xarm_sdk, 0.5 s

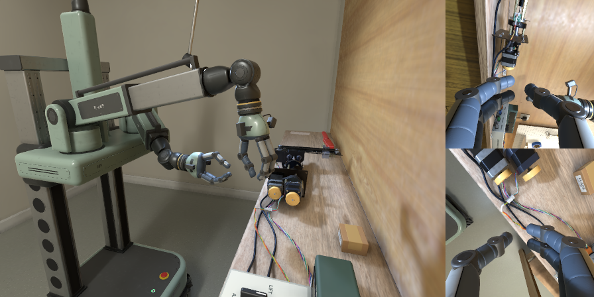R 714 -263 996, 16 -5 -99, 83 -53 17, 19, tips 0 -19 146, 12 17 147, -12 18 147. L 588 -129 939, 98 -20 1, 1 11 99, 13, tips 0 16 145, 12 -15 146, -12 -14 146. Camera 813 -854 1224, -30 92 -27, 95 31 0
right.set_servo_cartesian([713.7, -262.7, 996.0, 170.5, -2.6, 58.0])
right.set_gripper_position(127)
right.move_thumb(0.0, -18.5, 145.6)
right.move_index(11.5, 17.1, 146.8)
right.move_middle(-11.5, 17.5, 146.6)
left.set_servo_cartesian([587.8, -129.2, 938.8, 89.5, 6.1, 78.1])
left.set_gripper_position(88)
left.move_thumb(0.0, 15.6, 145.2)
left.move_index(11.5, -15.0, 146.1)
left.move_middle(-11.5, -14.1, 146.2)

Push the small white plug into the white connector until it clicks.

right.set_servo_cartesian([681.1, -274.6, 1026.2, 170.7, -2.4, 57.9])
right.set_gripper_position(129)
right.move_thumb(0.0, -19.3, 145.5)
right.move_index(11.5, 16.4, 147.0)
right.move_middle(-11.5, 17.9, 146.2)
left.set_servo_cartesian([587.8, -129.1, 938.8, 89.6, 6.1, 78.1])
left.move_thumb(0.0, 15.2, 145.8)
left.move_index(11.5, -14.8, 146.1)
left.move_middle(-11.5, -14.4, 146.1)
